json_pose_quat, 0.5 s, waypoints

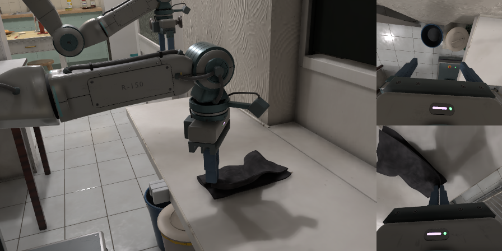R 480 -478 850, 1 1 -100, -62 -79 -1, 3. L 599 239 952, 0 0 -100, 0 -100 0, 110. Camera 276 -995 1185, 28 88 -39, 94 -32 -6
{"right": {"position": [0.480, -0.478, 0.850], "rotation": [0.006, -0.945, 0.326, -0.002], "gripper": 0.003}, "left": {"position": [0.599, 0.239, 0.952], "rotation": [0.001, -1.000, 0.000, 0.001], "gripper": 0.110}}

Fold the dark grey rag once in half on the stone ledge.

{"right": {"position": [0.478, -0.479, 0.832], "rotation": [0.000, -0.945, 0.326, 0.001], "gripper": 0.005}, "left": {"position": [0.600, 0.239, 0.952], "rotation": [0.001, -1.000, 0.000, 0.000]}}
